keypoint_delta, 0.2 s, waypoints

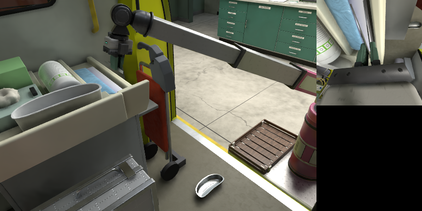R -188 355 790, -24 95 -18, 77 30 57, 10. Camera 1118, -4 57 82, 100 8 0

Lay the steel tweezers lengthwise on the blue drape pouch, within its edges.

R418515487516508512502500502
